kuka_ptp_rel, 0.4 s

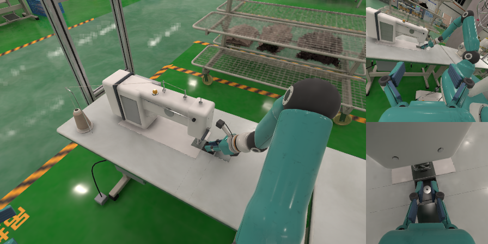R joints 66 25 121 93 35 21, 377 -523 689, 72 4 -69, 6 -100 1, 17. L joints 9 28 107 60 81 65, 447 66 939, -10 -99 -13, -94 5 33, 96. Torso joints 378. Camera 115 -60 1357, 47 -52 -71, -74 -67 0

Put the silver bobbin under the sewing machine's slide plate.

R: PTP_REL {A1 -0.18, A2 -1.60, A3 0.21, A4 -2.10, A5 -0.05, A6 2.73}
R: GRIP(32.5)
L: PTP_REL {A1 0.06, A2 -0.03, A3 0.02, A4 -0.02, A5 0.06, A6 -0.03}
